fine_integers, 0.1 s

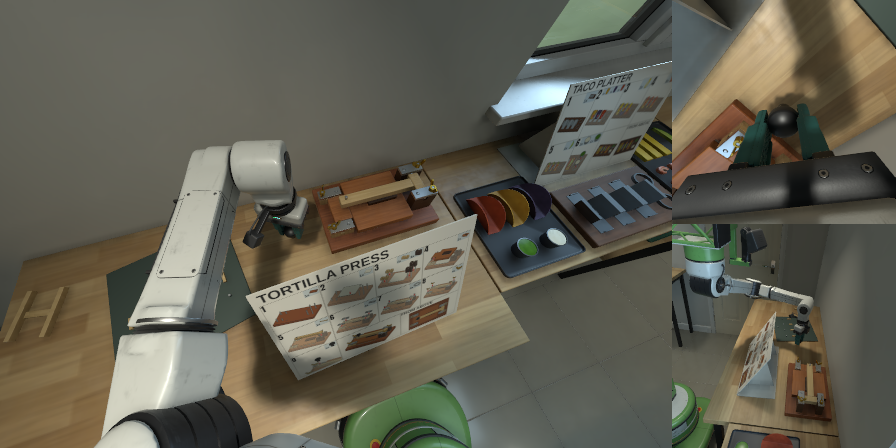R 756 211 132, 0 0 -100, 51 86 0, 32. Base. Head -17 63. Camera 503 177 620, 43 -13 -89, -29 -96 0
75616,21113,13219,8273,30294,-11,3182,0,0,0,-2994,10996

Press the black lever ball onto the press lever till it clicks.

78003,16230,13901,9076,30072,-27,2250,0,-1,-1,-2976,10996
